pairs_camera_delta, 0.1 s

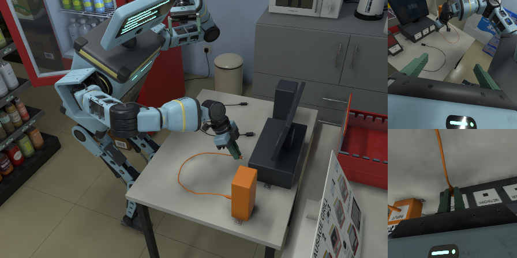R 162 97 1310, 46 78 42, 40 -61 69, 10. L -37 -420 1506, 9 94 -34, -100 10 -1, 110. Base. Camera 979, -6 -77 -64

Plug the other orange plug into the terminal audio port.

R: position x=+4 y=+2 z=-1 rotation rx=-0.1 ry=+0.1 rz=-0.1 grip=-9 | L: position x=+0 y=+0 z=+0 | base forward=+0 left=+0 turn_left=+0.0
